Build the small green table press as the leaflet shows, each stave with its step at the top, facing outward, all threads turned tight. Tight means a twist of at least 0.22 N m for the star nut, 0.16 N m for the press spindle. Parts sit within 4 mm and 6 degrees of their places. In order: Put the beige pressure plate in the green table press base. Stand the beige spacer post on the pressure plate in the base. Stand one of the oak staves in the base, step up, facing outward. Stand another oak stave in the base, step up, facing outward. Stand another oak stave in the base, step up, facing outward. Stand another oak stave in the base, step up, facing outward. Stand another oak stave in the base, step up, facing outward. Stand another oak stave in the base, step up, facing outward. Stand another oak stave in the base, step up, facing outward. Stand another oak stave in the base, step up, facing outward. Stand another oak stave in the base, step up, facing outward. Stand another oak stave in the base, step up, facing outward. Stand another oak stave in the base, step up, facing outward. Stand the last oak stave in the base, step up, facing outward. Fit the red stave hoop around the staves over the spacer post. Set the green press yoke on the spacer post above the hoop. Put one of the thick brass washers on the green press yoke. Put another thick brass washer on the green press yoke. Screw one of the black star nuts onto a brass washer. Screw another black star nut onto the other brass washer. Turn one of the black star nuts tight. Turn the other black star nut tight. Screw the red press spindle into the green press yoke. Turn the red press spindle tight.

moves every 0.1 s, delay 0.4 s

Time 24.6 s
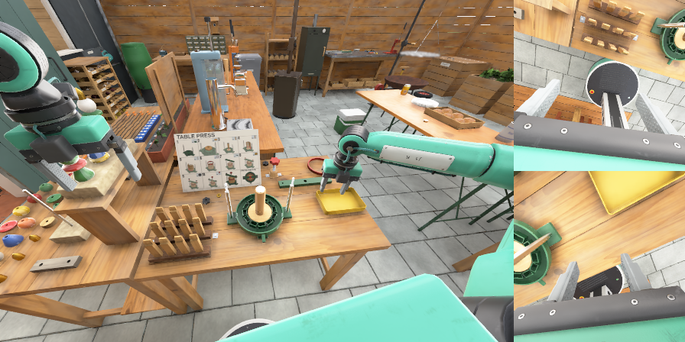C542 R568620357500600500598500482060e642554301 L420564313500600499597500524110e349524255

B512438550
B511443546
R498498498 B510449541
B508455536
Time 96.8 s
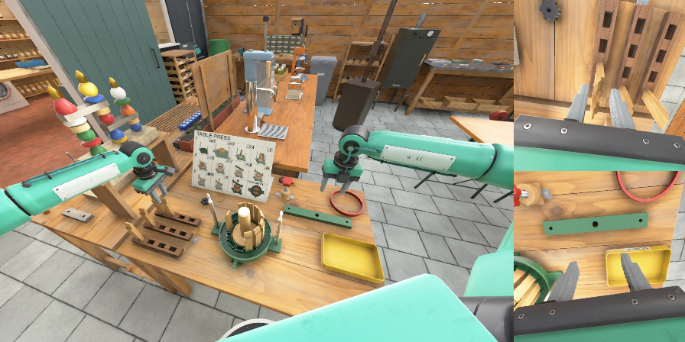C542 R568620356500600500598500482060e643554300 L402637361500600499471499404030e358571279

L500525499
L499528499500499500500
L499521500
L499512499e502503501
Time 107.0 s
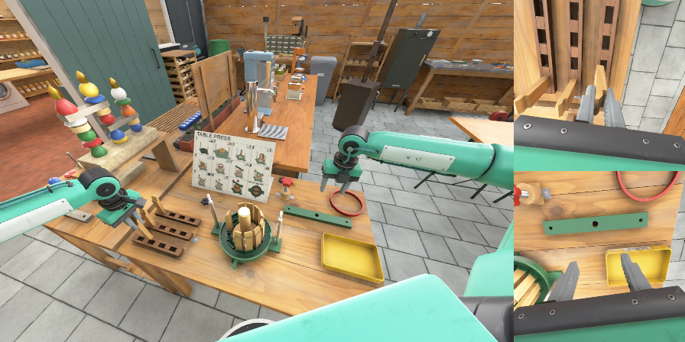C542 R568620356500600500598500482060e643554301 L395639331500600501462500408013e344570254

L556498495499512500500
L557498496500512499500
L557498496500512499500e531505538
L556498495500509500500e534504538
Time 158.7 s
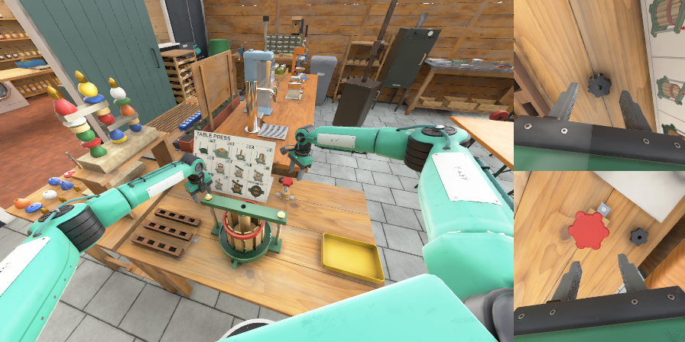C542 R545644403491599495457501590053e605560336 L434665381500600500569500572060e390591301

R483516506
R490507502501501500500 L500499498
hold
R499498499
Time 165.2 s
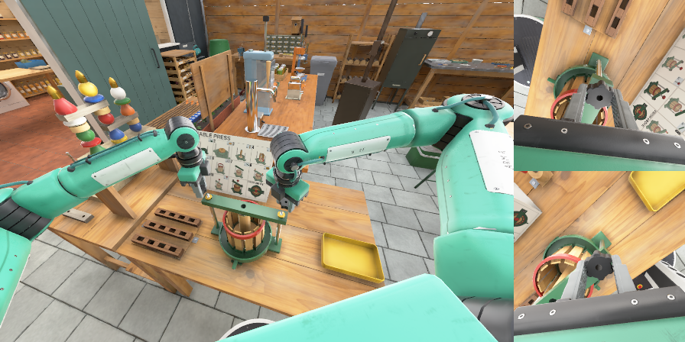C542 R521609332509599508569500427035e607541333 L452610346500600500503500600035e375573297

R495501493500487500500 L504504499
R495501493500488501500 L501506498
R496500495500491501500 L500507499
R498501497500494500500 L500507499
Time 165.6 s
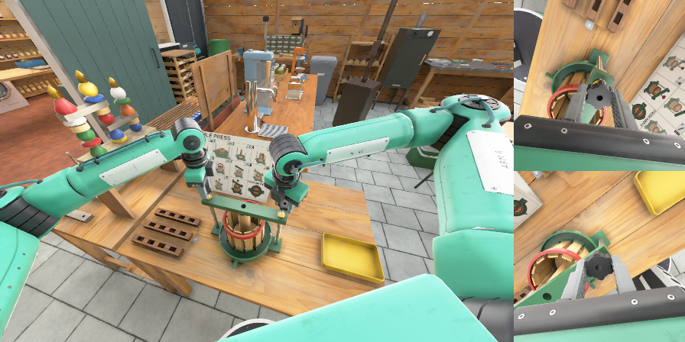C542 R519609331508599509577500436035e607542333 L456612346500600499498501600035e378574298

R499503497 L500504499
R499506498500499500500
R500508499
R500507499
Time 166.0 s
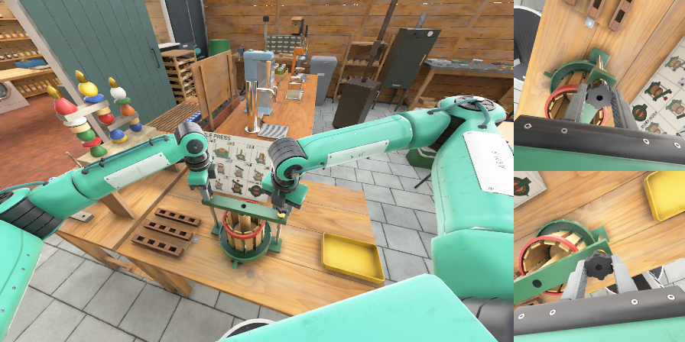C542 R518610329505599510586501449035e606542334 L457615346500600499498501600035e379576299

R500503499
R499501499
hold
hold
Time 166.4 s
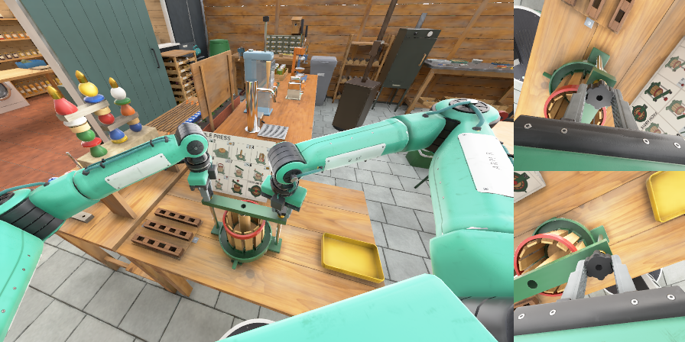C542 R518613329505599510587500450035e605544335 L457615347500600500498500600035e379576299

R499501499500505500500e497497501
R499501499500510500500
R499501499500515500500
R499501499500518500500
R499501499500520500500
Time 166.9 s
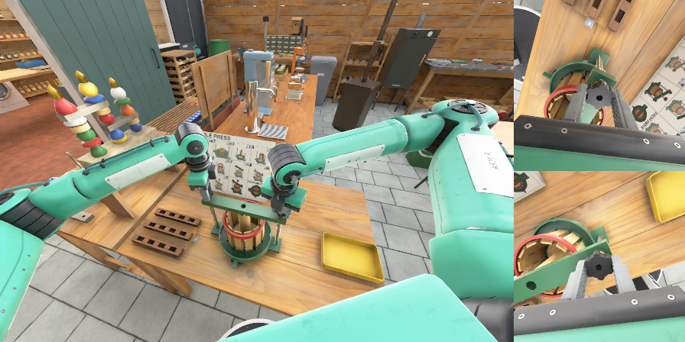C542 R518613329506599510586500450035e605544335 L457615347500600500498500600035e378576299

R500501499500520500500
R500501499500519500500
R500501499500519500500
R500501499500517500500
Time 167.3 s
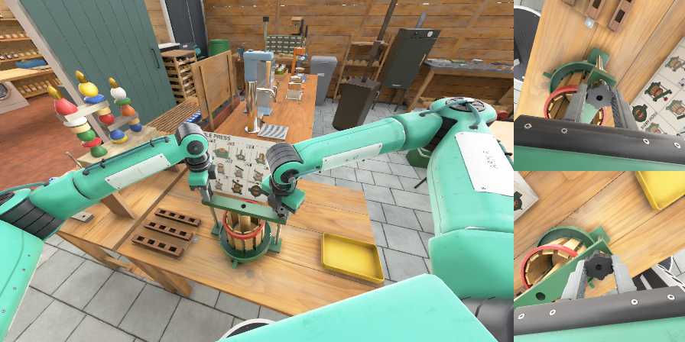C542 R517614329508599509573500431035e604544335 L457615347500600500498500600035e379576299

R500501499500513500500e496499501
R500501499500508500500
hold
hold
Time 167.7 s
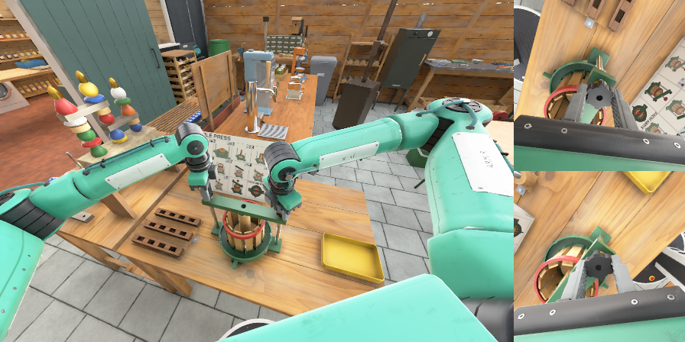C542 R518614329510599506551501414035e603544336 L457615347500600500498500600035e379576299

R500501499500500499518
hold
hold
hold
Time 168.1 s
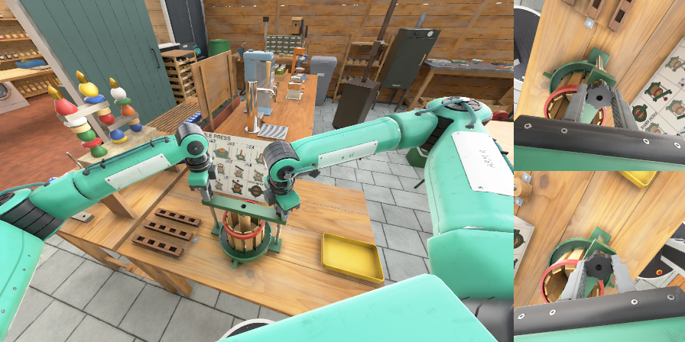C542 R517614329510599505543501410035e603543336 L457615347500600500498500600035e379576299

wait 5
R500500499
hold
hold
hold
R500487499500499501500
R500474499500496501500
R499469500500485501500
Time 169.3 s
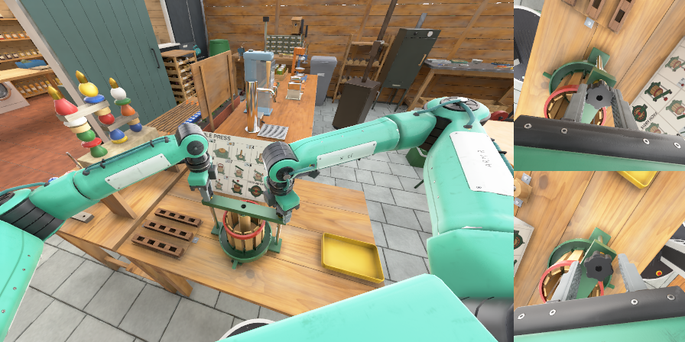C542 R518614329511599505543500410053e602544336 L457615347500600500498500600035e379576299

R497471501499472501500
R496471502498466501500e504489495
R494471504498465501500e502489496
R491473507499465501500e500494499
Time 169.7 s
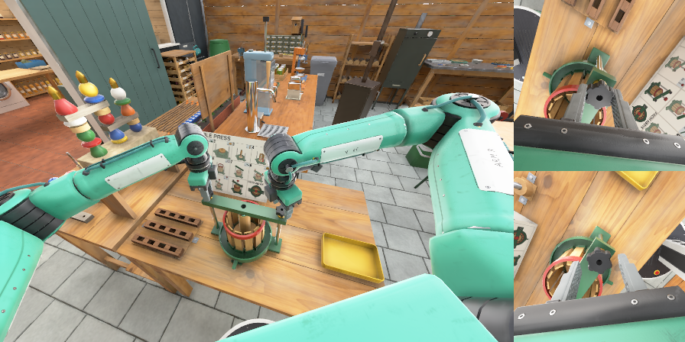C542 R518607329510599506548501412053e603541335 L457615347500600500498500600035e379576299

R490476510499465501500e496498501
R489482516498465501500e496500502
R489490521498465500500
R492503521498465500500
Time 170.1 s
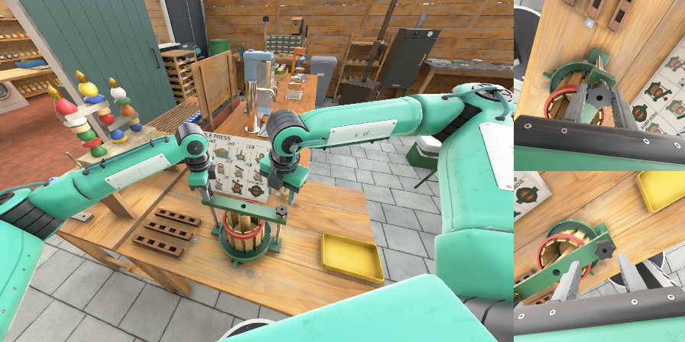C542 R515595330504600507584500446053e605536333 L457615347500600500498500600035e379576299

R496514517498464500500
R501522508498464500500
R505525497499465500500e505516500
R508523487499465499500e509512498
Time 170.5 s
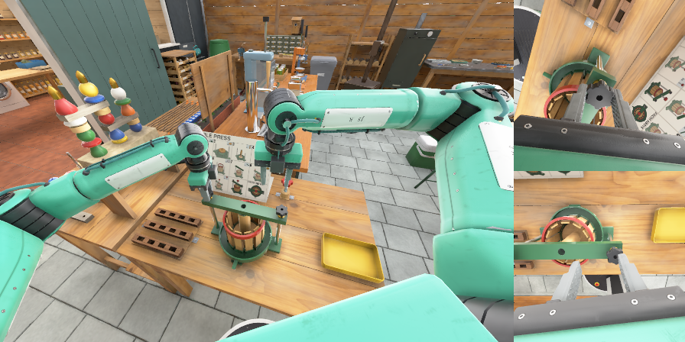C542 R511589338500600506600500495053e604536334 L457615347500600500498500600035e379576299

R510519481499465499500
R509516478499467499500
R509512478499470499500
R508507481499479499500
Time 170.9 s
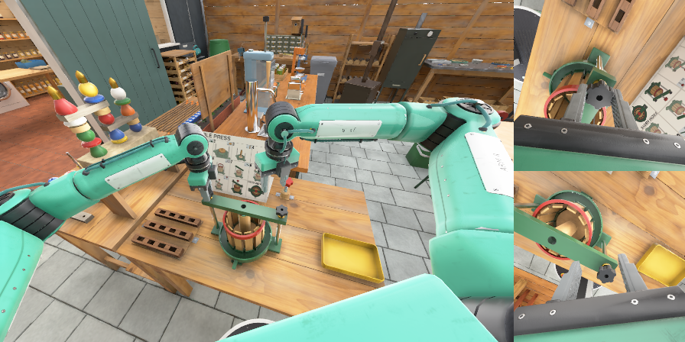C542 R512599340498600502589500546053e605544334 L457615346500600500498500600035e379576298

R507504484499489499500
hold
R501500496
hold
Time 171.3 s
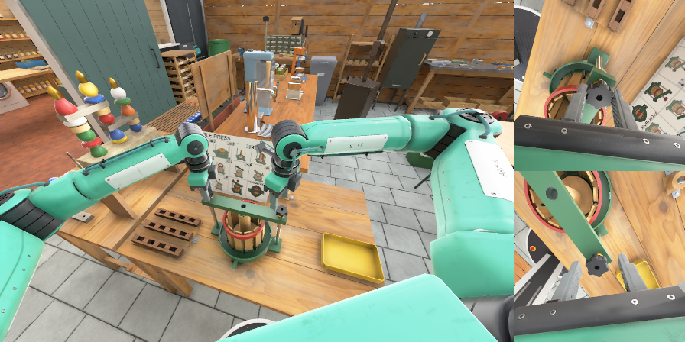C542 R516605332499600500559500581053e609548333 L457615347500600500498500600035e379576299

hold
R501507499500501500500
R501515498500502500497
R502517498500502500500e501506500
R501513499501502500500
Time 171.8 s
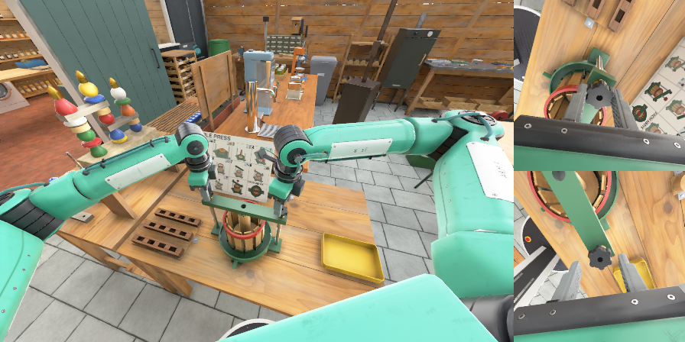C542 R518606329500600500554500584053e610549333 L457615347500600500498500600035e379576299

R500507499
R500504498
hold
hold
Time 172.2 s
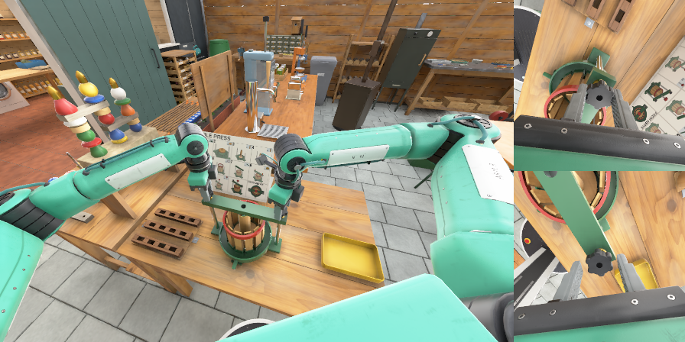C542 R518612329500600500556500583050e611551332 L457615347500600500498500600035e379576299

hold
R500499499500500500475
hold
hold
hold
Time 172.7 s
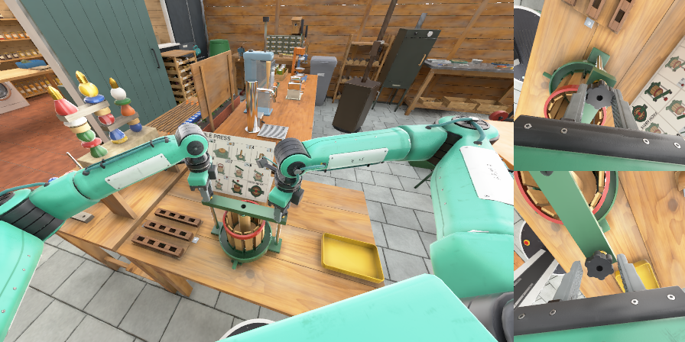C542 R518614328500600500556500583050e611552332 L457615347500600500498500600035e379576299

R499499499500511500500 L500501499500511500500
R499499499500532500500 L500501499500533500500
R499499499500546500500 L500501499500549500500
R500499499500551500500e499498500 L500501499501554500500e498493500
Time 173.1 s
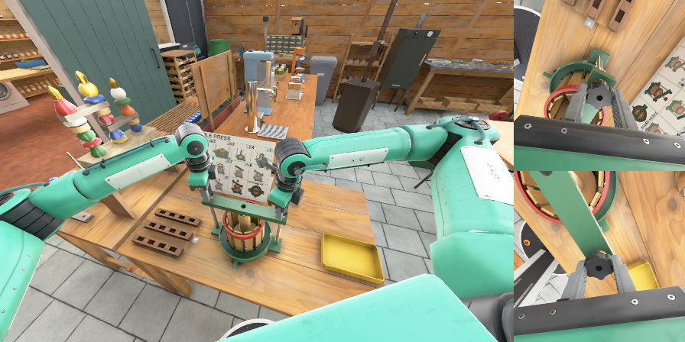C542 R518614329500600500556500583035e611552332 L457615347500600500498500600035e379576299

R500499500500552500500 L500501499501554500500
R500499500500552500500 L500501499501554501500
R501499500500551500500e498500500 L500501499501554501500
R501499500500551500500 L500501500501555501500
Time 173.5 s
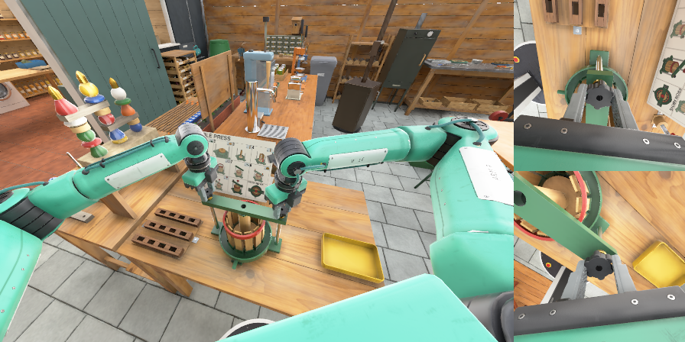C542 R518614328500600500589500546035e611553333 L457615347500600499547500588035e378575299

R502499500500552500500e501498499 L501501500501555501500
R502499500500552499500 L501501500501554501500e500495501
R502499500500552499500 L501501500501554500500
R503499500500551500500 L501501500501554501500
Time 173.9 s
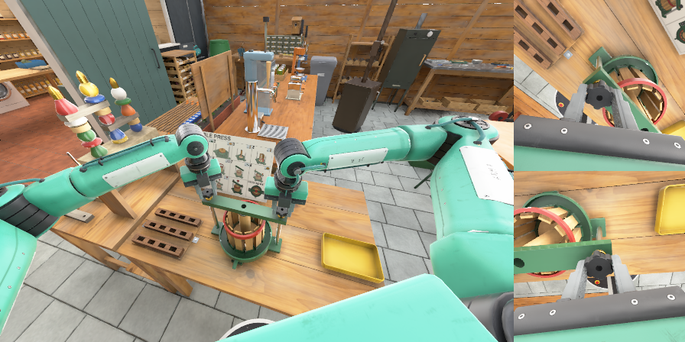C542 R518614328500600500596500472035e611552333 L457615346500600500596500528035e378573299

R503499499500551499500e500499500 L501501500501555501500e501495501
R504499499500552499500 L502501500501555500500
R504499498500552499500 L502501499501554500500
R504499498499552499500e499498500 L502501499501554501500
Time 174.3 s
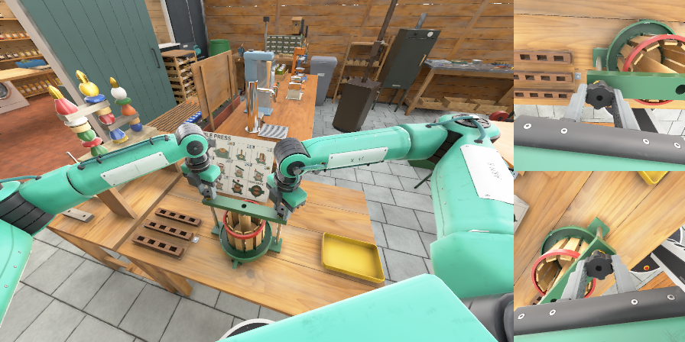C542 R518614329500600500549501413035e611551333 L457615346500600500587500450035e378571299

R504499497499551499500e500496500 L502501499501555500500
R504499497500551499500e501497500 L503501499501555500500
R504499497499551499500e500499500 L503501499501554500500
R503499496499552499500 L503501498501554500500
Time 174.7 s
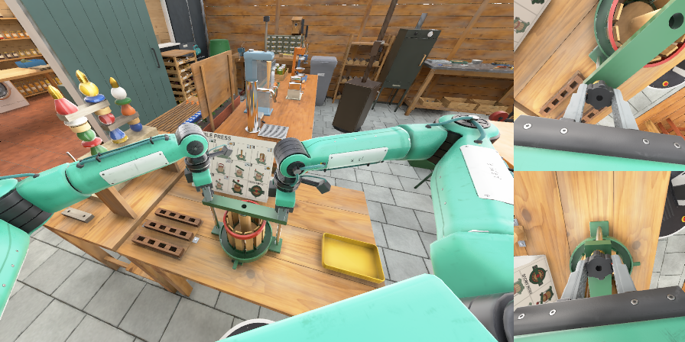C542 R518614329500600501475501403035e611552332 L457615346500600499525499403035e378569299

R503499496499552499500 L503501498501554500500e501497501
R503499496499551500500 L503501498501555500500
R502499495499551500500e499499500 L502501498501555500500
R502499495499551500500e500498500 L502501498501555500500
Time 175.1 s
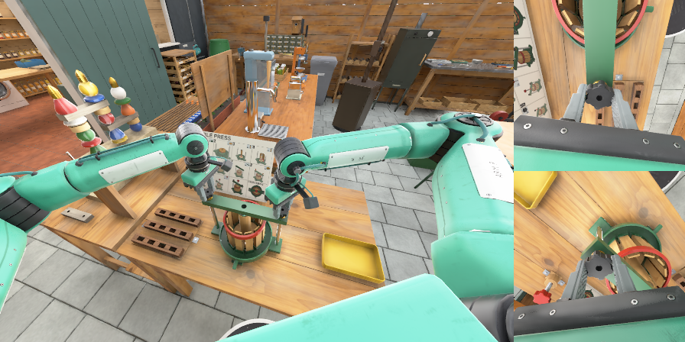C542 R518614329500600501415500447035e611550332 L457615346500600499447499415035e378567298

R501499495499551500500e500499500 L502501497501554499500
R501499495499552500500e499500501 L502501497501554499500e499499501
R500499495499544500500e498501501 L502501497501546500500
R500499496499529500500e498501501 L502501497500532500500
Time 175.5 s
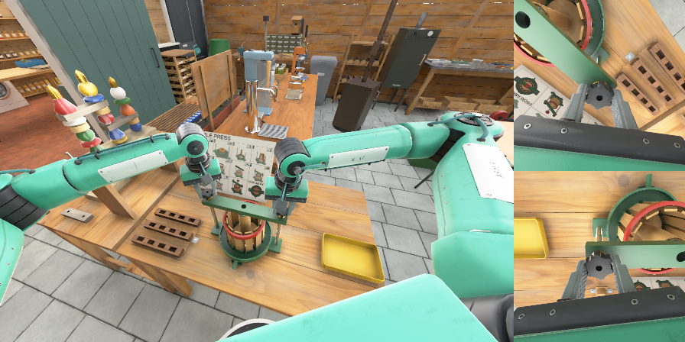C542 R518614329500600501402500521035e611550332 L456615346500600499402499479035e377566298

R500499496499515500512e498501501 L501501497500517500512
R500499496499506500500e500499500 L501501497500507499500
Re500499500
hold
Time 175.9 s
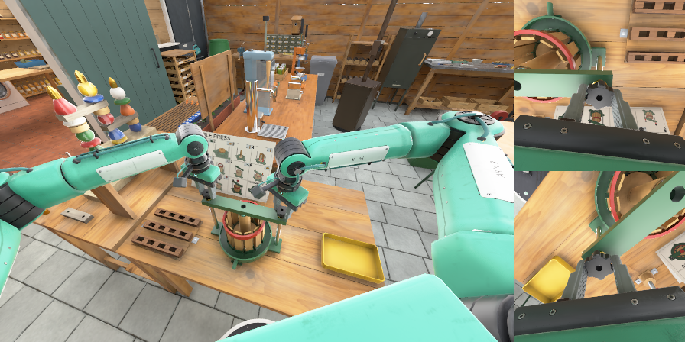C542 R518614329500600501437500578035e611550332 L456616346500600500412500547035e377564298

R499499500500487500500 L499498500500487500500
R500500499500466500500 L500500500500466500500
R500499499500450500500 L500500499500451500500
R500499499500445500500e498501501 L500499499500445500500
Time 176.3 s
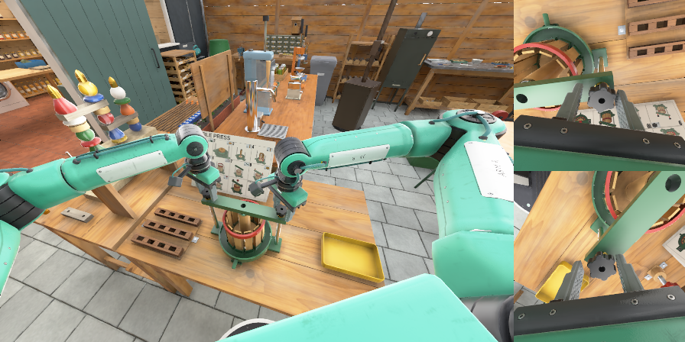C542 R518613328500600500444500583047e610549332 L457615346501600500417501556047e376565299

R499500499500445501500 L500499499500444500500
R499499499500445501500 L500499499500445500500e500501500
R500499499500445500500 L500500498500445500500
R500499499500444500500 L499499499500444500500
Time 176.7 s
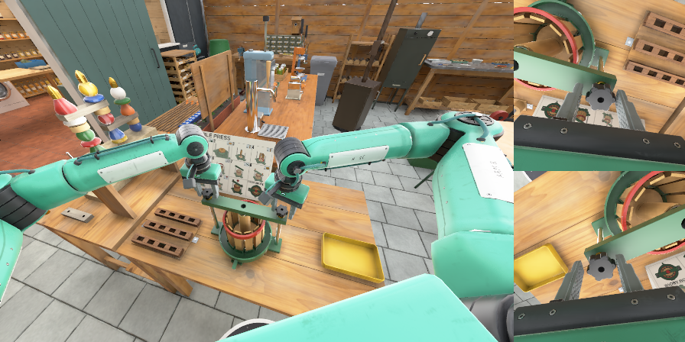C542 R518614328500600500410501543047e610550332 L457616346500600500400500507047e377566299

R500500498500444500500e501499500 L499500499500445499500
R500499499500445501500 L500499499500445499500e500502500
R499499499500445501500 L500499498500445500500
R499499499500445500500 L500498499500444500500
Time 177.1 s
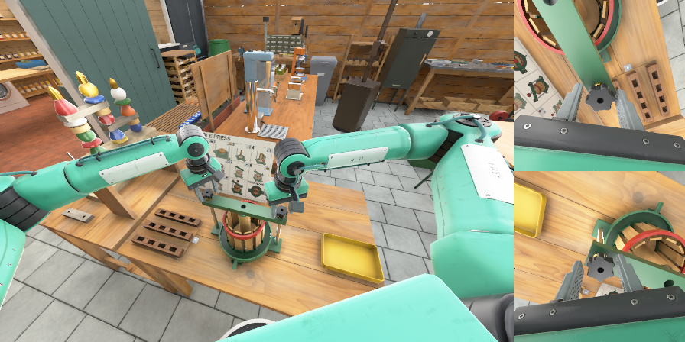C542 R518614329500600500407500463047e610551332 L457616346500600500428500431047e377567299

R500500498500445500500 L500500499499444499500
R500499499500444500500e501500500 L500500499499445499500
R500499499500444500500 L500499498500445500500e502503501
R499499499500445500500 L499499498500445500500
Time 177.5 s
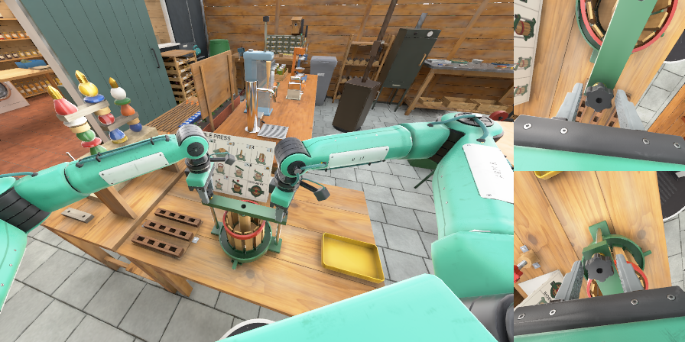C542 R518614329500600500464500407047e611550332 L457616346500600500501500400047e377568299

R499499498500445501500 L499499499500445500500
R500500499500445501500 L500500499500444500500e502504501
R500499499500445500500 L501499499500444499500
R500499499500445500500e498501501 L500499499500445499500
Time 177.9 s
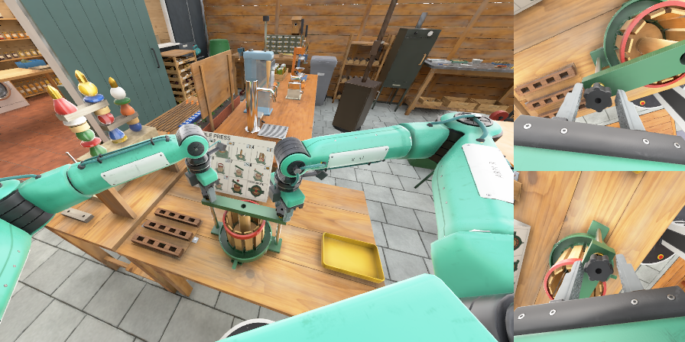C542 R518614328500600500544500410047e611551332 L457616346500600500574500433047e377570299

R499499499500444500500 L499499499500445499500
R500500499500444500500 L499499498500445500500
R500500498500445500500e500499500 L500500498500445500500
R500499499500445500500 L500499499500445499500e502505501
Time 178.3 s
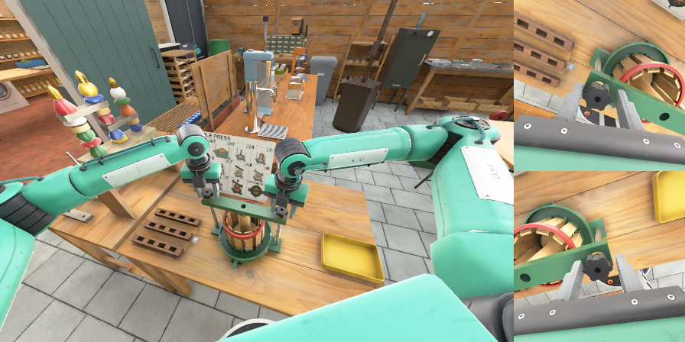C542 R518614328500600500596500471047e611552332 L457616346500600500600500510047e378572299

R499498499500445500500 L500499499500445499500
R499498499500445500500 L499498499500444500500
R500500498500457500500 L500500498500457500500
R500499499500478500500 L500499499500479500500
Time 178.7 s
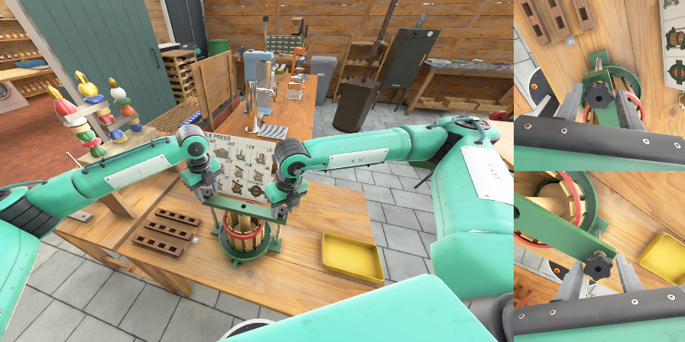C542 R518614328500600500586500551047e611552332 L457616346500600500561500579047e378574299

hold
hold
hold
R500500499500506500500 L499499499500505500500
